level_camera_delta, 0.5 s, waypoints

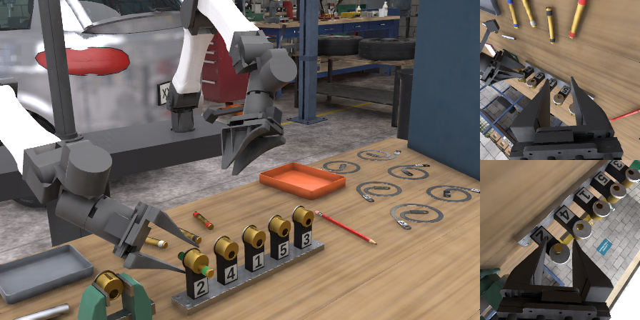R -91 380 707, 89 43 -17, 46 -78 43, 40. L -25 318 953, -18 78 -60, 55 58 60, 33. Camera 440, -1 30 95, 100 2 0

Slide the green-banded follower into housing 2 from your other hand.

R468446524500500501500 L500500500499500499499
